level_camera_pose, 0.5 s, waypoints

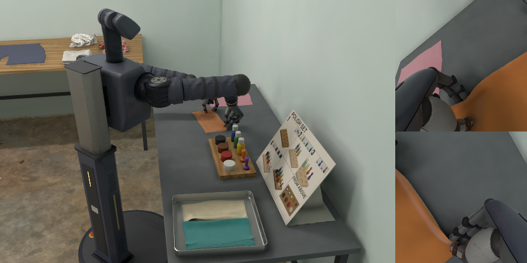R 147 1046 1861, -36 91 -19, 73 40 56, 0, tips 17 34 123, 24 46 124, 6 43 124, -10 43 56, -22 42 51. L 58 1054 2038, 1 100 4, -94 2 -34, 26, tips 14 -26 125, 23 -67 125, 6 -68 125, -10 -40 66, -21 -39 59. Base. Camera 1070, -1 50 86, 100 1 0
R537761715464591481573540556000t500500500i500500500m500500500r500500500l500500500 L514763759501600504406502466026t500500500i500500500m500500500r500500500l500500500 B500500500

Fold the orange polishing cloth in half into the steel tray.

R537762715464591481573540556000t500517494i496492496m499494496 L516764760500600504406502466006t501498499i500507500m500509500r500500499l501500500 B500500501
